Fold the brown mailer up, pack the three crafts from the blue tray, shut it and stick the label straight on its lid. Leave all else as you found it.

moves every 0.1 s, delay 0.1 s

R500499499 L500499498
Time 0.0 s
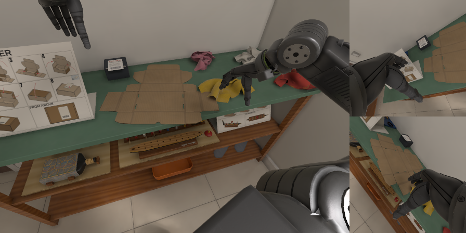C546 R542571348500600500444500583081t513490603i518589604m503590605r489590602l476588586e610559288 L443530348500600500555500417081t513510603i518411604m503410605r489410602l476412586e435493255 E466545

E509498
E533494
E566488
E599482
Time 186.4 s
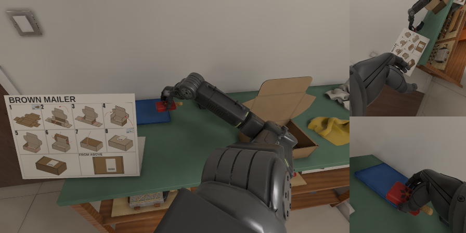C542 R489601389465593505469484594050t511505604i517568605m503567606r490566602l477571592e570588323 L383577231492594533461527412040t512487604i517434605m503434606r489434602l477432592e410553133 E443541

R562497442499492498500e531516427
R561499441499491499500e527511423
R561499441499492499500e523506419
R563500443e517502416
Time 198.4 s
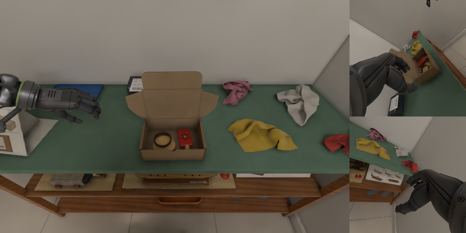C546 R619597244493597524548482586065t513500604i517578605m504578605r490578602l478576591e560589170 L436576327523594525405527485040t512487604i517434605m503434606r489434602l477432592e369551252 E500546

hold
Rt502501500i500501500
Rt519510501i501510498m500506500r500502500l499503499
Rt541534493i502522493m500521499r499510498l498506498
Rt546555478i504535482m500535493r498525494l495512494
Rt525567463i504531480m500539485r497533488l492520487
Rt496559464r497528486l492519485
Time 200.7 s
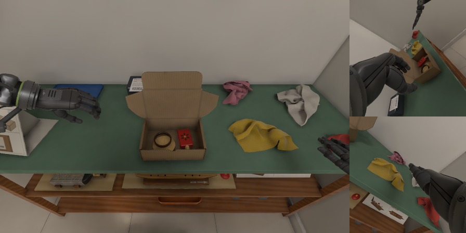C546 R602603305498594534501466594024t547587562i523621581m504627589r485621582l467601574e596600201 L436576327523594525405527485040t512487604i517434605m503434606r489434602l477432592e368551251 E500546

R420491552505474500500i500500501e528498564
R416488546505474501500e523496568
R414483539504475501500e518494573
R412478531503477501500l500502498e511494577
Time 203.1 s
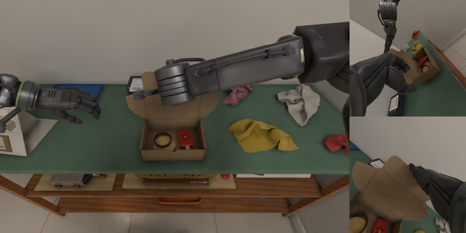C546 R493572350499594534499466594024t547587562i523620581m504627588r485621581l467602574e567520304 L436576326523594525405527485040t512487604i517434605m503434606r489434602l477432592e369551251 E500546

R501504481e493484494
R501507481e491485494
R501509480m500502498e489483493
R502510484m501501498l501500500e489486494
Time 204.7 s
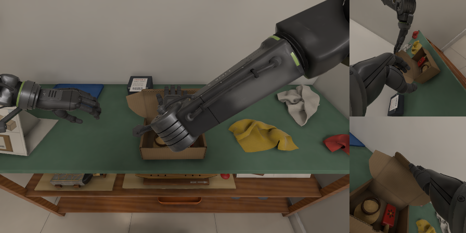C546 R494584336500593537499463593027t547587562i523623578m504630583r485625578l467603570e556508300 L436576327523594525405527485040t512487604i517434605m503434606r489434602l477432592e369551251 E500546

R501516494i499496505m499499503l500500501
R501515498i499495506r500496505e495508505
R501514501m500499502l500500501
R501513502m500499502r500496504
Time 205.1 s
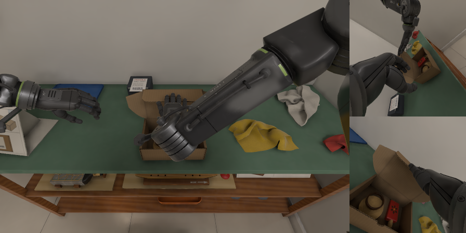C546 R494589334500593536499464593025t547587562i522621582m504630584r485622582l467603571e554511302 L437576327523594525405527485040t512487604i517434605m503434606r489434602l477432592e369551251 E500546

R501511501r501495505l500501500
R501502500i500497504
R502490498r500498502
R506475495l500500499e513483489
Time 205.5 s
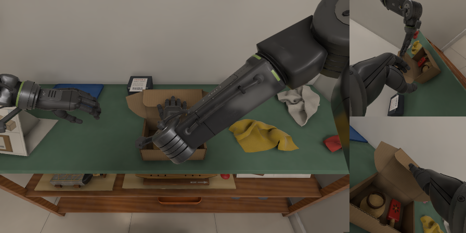C546 R494592335500593536499464593024t547587562i522618584m504630585r486619585l466604571e553513303 L437576327523594525405527485040t512487604i517434605m503434606r489434602l477432592e369551251 E500546

R513464492499499500500i500499501r500500499e521471479
R526459494502491500500i499500499r500501498l500501499e542468471
R539460497506481500500r500503497l500501499e567476465
R548468503510471501500i499502497r500503497e596500464
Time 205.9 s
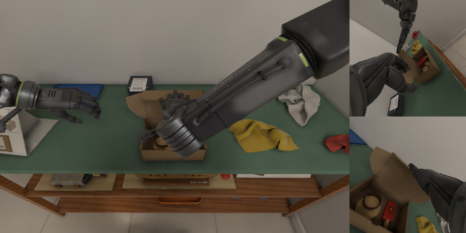C546 R497583333499593535497465593022t547587562i523616587m504629586r486618585l467603573e560505297 L437576327523594525405528485040t512487604i517434605m503434606r489434602l477432592e369551251 E500546

R553477508513463501500i500504495l500501499e617533461
R555485511515459501500e625561452
R556489513516457500500e611570442
R557490514518457500500e587564436
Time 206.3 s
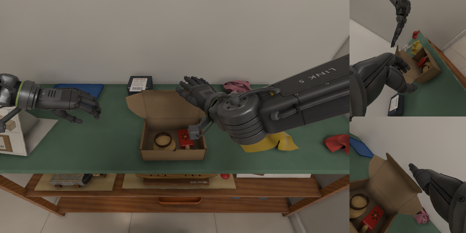C546 R511574336484589543465454581023t547587562i522616586m504629586r486621582l467604571e593510285 L437576327523594525405528485040t512487604i517434605m503434606r489434602l477432592e369551251 E500546

R557490514518457500500i501503496
R554493513519457499500
R551497513520458497500
R546504513523461494500
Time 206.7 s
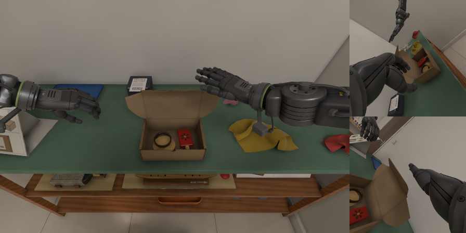C546 R527570341462580547433441546023t547587562i522617586m504629586r486621582l467604570e616528267 L436576327523594525405528485040t512487604i517434605m503434606r489434602l477432592e368551251 E500546

R540509513526464491500
R531514511530468489500
R523517510533470488500
R517520509535473487500
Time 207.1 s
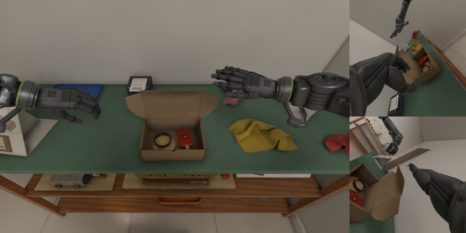C546 R539572345449571549418442498023t547587562i522617585m504629586r486621582l467604570e619539264 L436576327523594525405527485040t512487604i517434605m503434606r489434602l477432592e368551251 E500546

R513523509536475486500
R510525509537476486500
R509525508537477486500
R508524507535479487500
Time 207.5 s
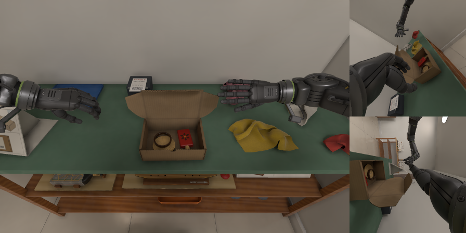C546 R544578348442557558418464454023t547587562i522618585m504629586r486621582l467604570e618543269 L436576327523594525405527485040t512487604i517434605m503434606r489434602l477432592e368551251 E500546

R507521506531481488500
R505515504522487491500
Ri500503497
R501503501505497498500
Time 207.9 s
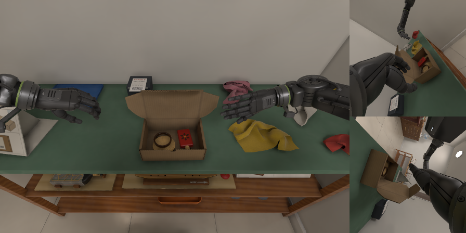C546 R546585350436544563429495430023t547587562i522618585m504629586r486621582l467604570e616546274 L436576327523594525405527485040t512487604i517434605m503434606r489434602l477432592e368551251 E500546

hold
Ri500502498
Ri500502498
Rt502499501i500499501
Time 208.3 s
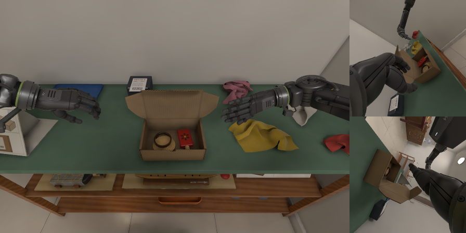C546 R547586351435542563431500428025t547587562i522621582m504629586r486621582l467604570e615546274 L436576327523594525405527485040t512487604i517434605m503434606r489434602l477432592e368551251 E500546

Rt515486509i499492508m500496504r500495505
Rt518462524i499483515m501485512r501465519l501484513
Rt503438536i498477517m502470517r504427507l509449515
Rt468424535i498478513m502468514r506421472l514432491
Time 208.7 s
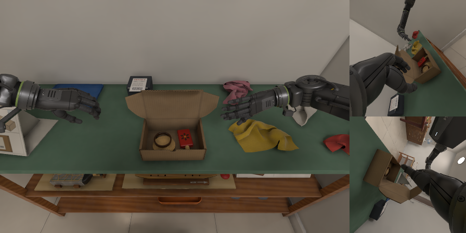C546 R547586351435542563430500428035t563566577i521607595m504619594r486601596l467596579e615546274 L436576327523594525405527485040t512487604i517434605m503434606r489434602l477432592e368551251 E500546

Rt454439521i499486507r505448455l512448469
Rt459461506m500488502l510478465
Rt478480498l505497482
Rt490491497r500500497
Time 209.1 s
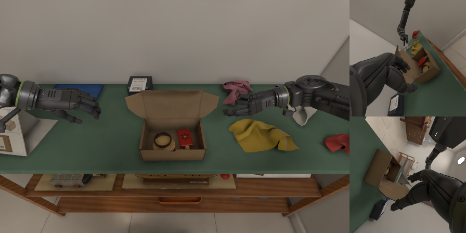C546 R547586351435542563430500428081t519496605i520589604m505591605r492533557l482533554e615546274 L436576327523594525405527485040t512487604i517434605m503434606r489434602l477432592e368551251 E500546

R500500500501499500500t496504500i500495501m500495500l500500498 L501501502505504499500t500498500i500501500m500501500r500501500l500502500
R501502502502495502500t498512501i500490501m500489500 L503506509514511498500t501493500i500503500m500502500
R500505505503491503500t499512501i500488500m500487500l500500499 L505510517523519496500t500499500i500501500m500501500
R499508509504487505500i500489500m500487500 L506513523529524495500i500501500m500501500
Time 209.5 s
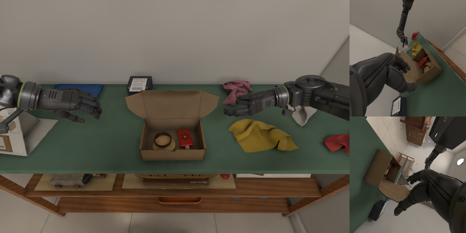C546 R547586352433541562432500426071t513498604i520581606m505582605r492533556l482533550e615547275 L437577328526592530405529493035t513483604i517436605m503435606r489435602l477434592e369552251 E500546

R496509511504486505500t500504500i500489500m500488500 L507515526533527495500
R493509512503487504500t500502498i500488500m500488500 L507516527535528495500
R491508510502491503500t500502498i500495500m500495500 L507517527536528495500
R490506508501494501500t500507499i500495500m500495500 L506517527536528494500
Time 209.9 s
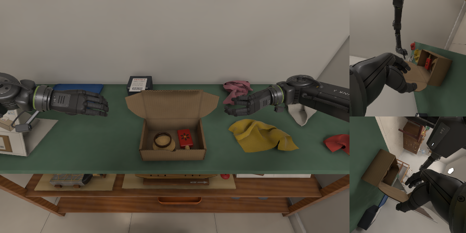C546 R545589355422535552444500417050t513505605i520567605m505567605r492533556l482533550e610550282 L440581337543575550410530532037t512485604i517436605m503436605r489435602l477434592e370556257 E500546

R490505506t500502500i500499500m500499500 L507516528536529494500
R490504506501498500500t500507500i500495500m500496500r500500499l501500499 L507516529536529494500
R491504506500498500500t500503500i500498500m500499500r500501500l501500500 L509517529533527495500
R491503506t500505500i500499500 L513517528529524496500
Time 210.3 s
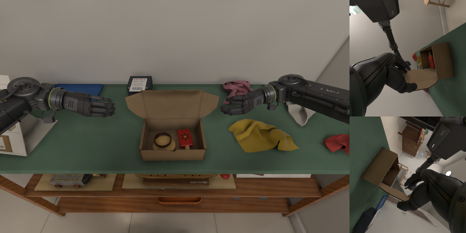C546 R542590357420534549447500415041t513510604i520564605m505564605r492534555l482533550e606551287 L442586347565550557429516568037t512485604i517436605m503436605r489435602l477434592e376565267 E500546

R491503505500498500500t500504500i500499500m500498500 L517516525522519497500
R490503505t500510499i500495499m500495499r500500498l500500499 L519512521513512498500e525506533
R490504505t500501500i500500499m500499500r500499500l499500500 L520509517506507499500e521500527
R491503505500499500500t500499500i500502500m500502500l500500501 L519507514502504500500e518497523
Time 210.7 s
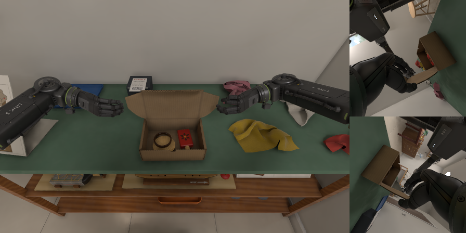C546 R539592359419534548449500414030t513518604i520560605m505561605r492534555l482533549e603552290 L448590355578534552445502583037t512485604i517436605m503436605r489435602l477434592e385571279 E500546

R490503505500498500500m500503501r500500501l500500501 L519507512501503501500e517497521
R491503505 L519508512501503501500e518497521
R491503504 L516507510
L510504507500502500500
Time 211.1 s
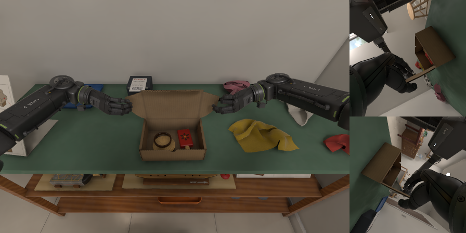C546 R536593361418534546451500413036t513515604i520564605m505564605r492534555l482533550e599553293 L454593359580534549448500585037t512485604i517436605m503436605r489435602l477434592e390570286 E500546

hold
L502499500500500500500
hold
hold
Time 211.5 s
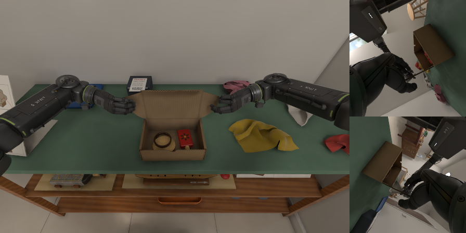C546 R535593362418534546451500413036t513515604i520564605m505564605r492534555l482533550e598554294 L456594361581534548449500586037t512485604i517436605m503436605r489435602l477434592e393570289 E500546

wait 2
Rt500505500i500495500m500495500 L500499498t500496500i500505500m500506500r500505500l500505500
R500500498
Rt500505500m500495500 L500499497t500496500i500505500m500506500r500505500l500505500
Rt500504500i500495500m500495500 Lt500496500i500505500m500506500r500505500l500505500
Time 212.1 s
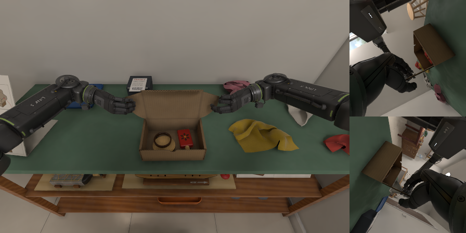C546 R535594362418534546451500413030t513518604i520560605m505560605r492534555l482533550e598554294 L456593360581534548449500586030t513483604i517440605m503440606r489439602l477438592e393570289 E500546

R500499498t500504500m500495500 Lt500496500i500505500m500506500r500505500l500505500
Ri500495500m500494500 Lt500496500i500505500m500506500r500505500l500505500
Rt500504500i500495500m500494500 Lt500496500i500505500m500506500r500505500l500505500
Rt500504500i500495500m500494500 Lt500496500i500505500m500506500r500505500l500505500
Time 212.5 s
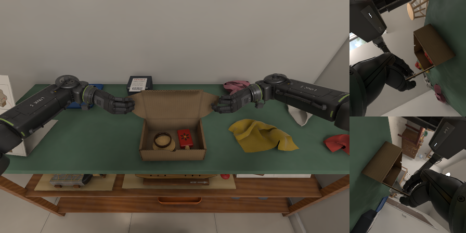C546 R535594361418534546451500413020t513522604i520555605m505554606r492534555l482533550e598554294 L456593360581534548449500586020t513479604i517445605m503447606r489445602l477444592e392570288 E500546

Ri500495500m500494500 Lt500496500i500505500m500506500r500505500l500505500
Rt500504500i500495500m500494500 Lt500496500i500506500m500506500r500505500l500505500
Rt499504500i500495500m500494500 Lt500495500i500506500m500506500r500505500l500505500
Rt499504500i500495500m500495500 Lt500495500i500506500r500505500l500505500
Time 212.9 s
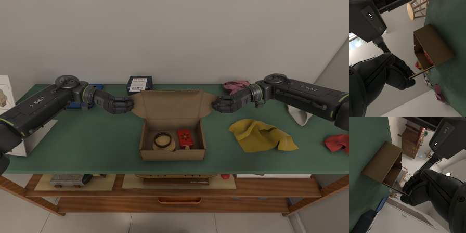C546 R535594361418534546451500413009t513526604i520549605m505547606r492534555l482533550e598554294 L456593360581534548449500586009t513474604i517451606m503454606r489451602l476450592e392570288 E500546

Rt500499500i500495500m500499499 Lt500493498i500504498m500503498r500507500l501507500
Rt501507498i499497499m500495498 Lt502480492i499509495m500506496r500507500l501506500
R499499496500502500500t502521492i498492496m499490494r500500498l500500498 L501500497500497500500t504469484i499514491m501510493r501506498
R498499493500506499500t504533483i497487492m498484490l501500498 L502500494500494501500t505468482i499514492m501511493r502507497
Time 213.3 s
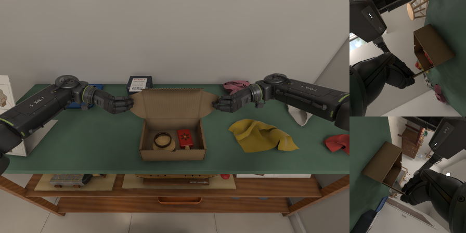C546 R535594361418534546451500413004t513527605i520543605m505544606r492534555l482533550e598554294 L456593360581534548449500586001t513471604i517458604m503456606r489456603l477457592e392570288 E500546

R497499489500509499500t505533482i497487493m498483489r500500497 L503500490499490501500i499514493m501512494r502508496l500502500
R496499487500512499500i498487493m498482488l501500498 L504500486499488501500r501506497
R495499485499514499500r500500498 L506500485499486501500m500510495
R493500485499515499500r500500498l500500498e520493479 L507500485499485501500t504469483l501502499
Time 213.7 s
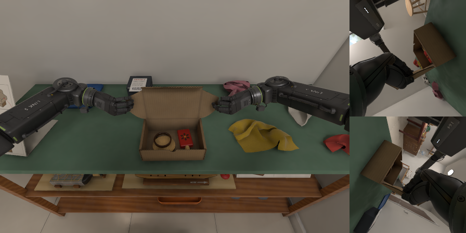C546 R534594359422535552444500417000t512531604i518541603m505543605r492534553l483533548e603553290 L456593358576535555442500581000t513469603i518460603m504458605r489458602l477459592e388570284 E500546

R492500484499515499500t504532482i498488494m498483489r500500498l500500498 L509501484498485501500
R491500484499515499500 L510501484498484501500
R489500484498516499500r500500498l500500498 L511501484498484501500
R488500485498516499500 L512501485498483501500
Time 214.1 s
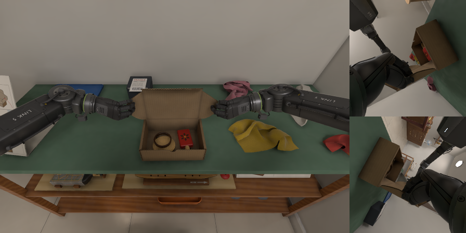C546 R532594355433537564431500428000t512531603i517541604m505542605r492534551l482533546e609551283 L458594355565537566429499571000t513469603i518460603m505459605r489458602l477460592e382569277 E500546

R486500486498516499500 L514501486498484501500
R485499488499516499500t505530483i499487493r500501498l500501499 L515501487498484500500
R483499489499517499500 L517501489497483500500
R482499491498517499500 L518501490497482500500
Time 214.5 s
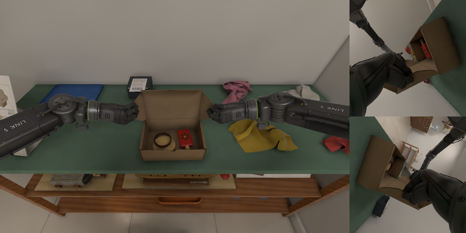C546 R529594352446539574419500441000t513532603i517542604m505542605r492534549l482533544e613550278 L462594351552539576417499557000t513469603i518459604m505459605r489459602l477460592e378567272 E500546

R481500493498518499500 L520501493497482501500
R481500495498517499500t502529484r499501499l500501499 L523500494498484499500e505460519
R481499497499515500500 L528498494498488497500
R483499499499511500500 L520499497499490498500t504471484i498516491r501504498l501502499e519435531
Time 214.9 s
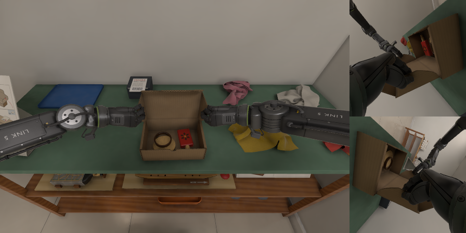C546 R524594350462541583409500458000t514533603i520543604m505541605r492535548l482534543e613548279 L467594349535541584408499539000t513468603i518458604m505459605r489460601l477460592e378560274 E500546

R488500500 L509501499499493500500e515451521
R493502498500502500500 L501503498t503472485i498519489l502503499e509477510
R496505494501498500500i495484491r500501500 L499506495500500501500e501502501
R498508490501496500500 L500509491500503500500e496518496
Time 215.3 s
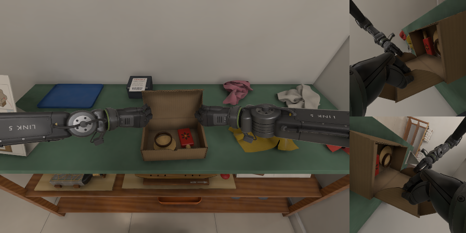C546 R520594349471542586405500468000t514533603i520543605m505541605r491535547l482535543e611547281 L472594348528541587405500531000t514467602i517457605m505459605r490460601l478459592e382543281 E500546

R500512487501494500500 L500512488501505499500
R501515485501493501500 L500515486501506499500t503473486
R501517484502492501500 L499518485502507499500
R502519484502492501500 L499520484502508499500
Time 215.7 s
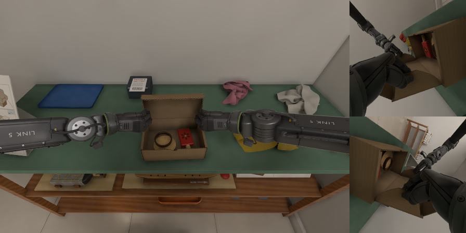C546 R519597346467540585407500463000t514533603i520544605m505541604r491536547l482535543e612551279 L472597346531540586406500534000t514467602i517456605m505459605r490461601l478460592e380549278 E500546

R502521485502492501500t501528485 L498522485502508499500
R502522487502492501500 L498522487501508499500
R502521489502492501500 L498521490501507498500
R502519491501492501500 L499520492501507498500
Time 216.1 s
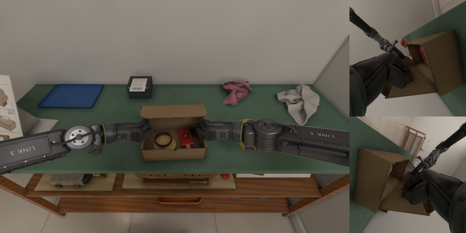C546 R520603342460537584410500457000t514533603i521544605m505541604r491536547l482535543e614559275 L471602341538537584409499542000t513467603i517456605m505459605r490461601l478460592e377565271 E500546

R501517493501493501500 L499517494501506498500
R501514495t501528485i495482490m498486490 L499515495501505498500
R500510497500496501500 L500511497500504499500t505472485r501502499l501503498
R500507498 L501508498
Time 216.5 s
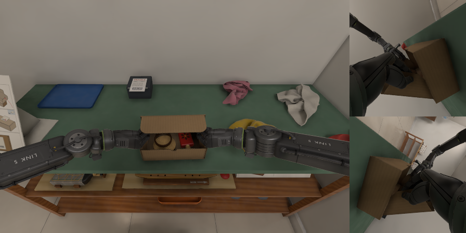C546 R521608339454535582413500451000t513533603i520544605m505541604r491536547l482535543e615564273 L470607339544535583412499547000t512468603i517457605m505459604r490461601l478459592e377573267 E500546

hold
L501504500
Lt507472485m499507496r500501499l500502499
hold
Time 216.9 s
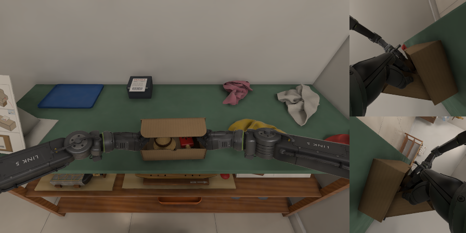C546 R521609339453534581414500449000t512532603i519544605m505541604r491536547l482535543e615565273 L470609338545534583412499548000t512468603i517457605m505459604r490460601l478459591e377574266 E500546

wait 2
Ri496481489m498486491e498495505
Rt502524488i497484491m499488492
R499502500t500511496i499493497m499495497
Rt500499500i499500500m500501500
